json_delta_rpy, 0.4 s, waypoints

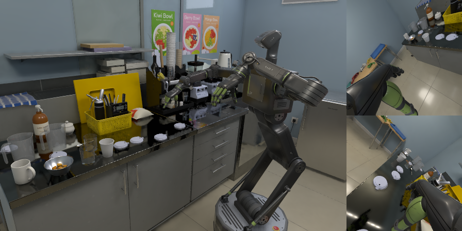R 517 -410 179, 18 -5 -98, 90 41 14, 71, tips 15 -12 123, 15 104 124, 6 43 74, -10 40 66, -21 39 59. L 427 226 390, 0 0 -100, -100 0 0, 96, tips 15 12 123, 21 -106 124, 4 -106 125, -13 -107 122, -28 -104 102. Base. Camera 970 1209 707, -27 -90 -33, -96 28 2

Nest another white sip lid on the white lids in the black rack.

{"right": {"position": {"x": 83.2, "y": 100.4, "z": -76.0}, "rotation": {"roll": -1.6, "pitch": 5.7, "yaw": 10.0}, "grip": 0.73, "thumb": {"thumb_x": 0.1, "thumb_y": -0.1, "thumb_z": 0.2}, "index": {"index_x": 0.0, "index_y": 1.8, "index_z": 0.0}, "middle": {"middle_x": 0.0, "middle_y": 0.0, "middle_z": 0.1}, "little": {"little_x": 0.3, "little_y": -0.2, "little_z": -0.6}}, "left": {"position": {"x": 0.0, "y": 0.5, "z": -0.1}}, "base": {"forward": 0.0, "left": 0.1, "turn_left": 0.0}}
